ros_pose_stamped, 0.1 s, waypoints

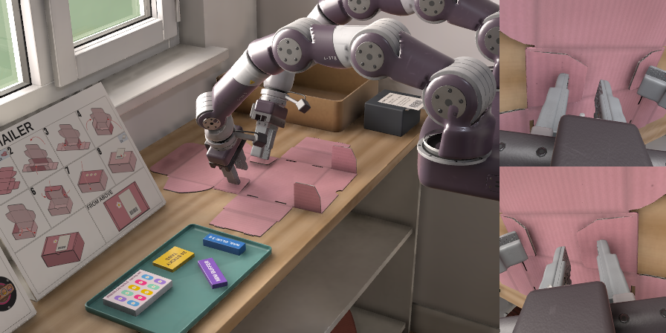R 582 -77 30, 4 50 -87, 0 -87 -50, 32. L 585 39 30, 2 -50 -87, -3 -87 50, 32. Base. Camera -238 1553 877, 42 -80 -44, -89 -45 -2
right_pose: {position: {x: 0.5822, y: -0.0766, z: 0.0304}, orientation: {x: -0.966, y: 0.003, z: -0.018, w: 0.258}}
right_gripper: {position: 0.0321}
left_pose: {position: {x: 0.5850, y: 0.0392, z: 0.0304}, orientation: {x: 0.966, y: -0.012, z: 0.011, w: 0.258}}
left_gripper: {position: 0.0317}
base: {forward: 0.0000, left: 0.0000, turn_left: 0.000}

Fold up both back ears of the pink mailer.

right_pose: {position: {x: 0.5826, y: -0.0802, z: 0.0421}, orientation: {x: -0.966, y: 0.003, z: -0.019, w: 0.258}}
left_pose: {position: {x: 0.5860, y: 0.0427, z: 0.0411}, orientation: {x: 0.966, y: -0.012, z: 0.012, w: 0.260}}
left_gripper: {position: 0.0318}
base: {forward: -0.0001, left: 0.0000, turn_left: 0.000}
